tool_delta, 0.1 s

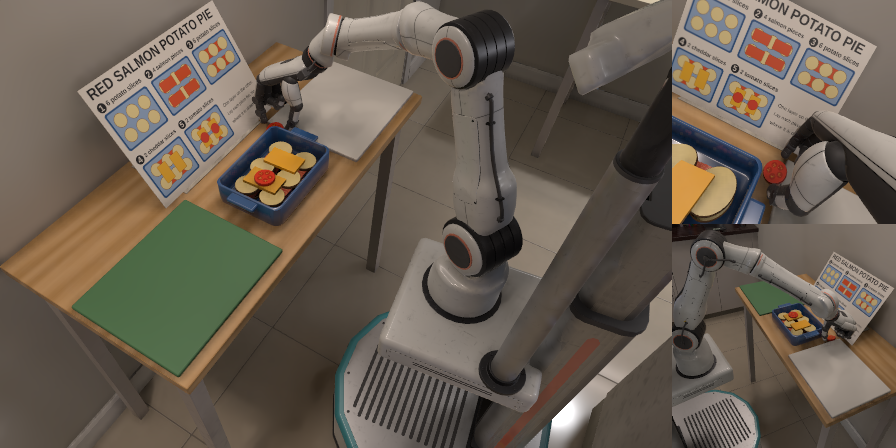R -127 875 1048, -11 98 -17, -86 0 51, 32, tips 21 29 177, 21 104 178, 9 62 105, -14 57 94, -30 55 85. Base. Camera 909, 2 77 63, 100 -3 0

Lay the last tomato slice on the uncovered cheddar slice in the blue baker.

R504500501500500500500t500500500i500500500m500501501r500500500l500500500 B500500500
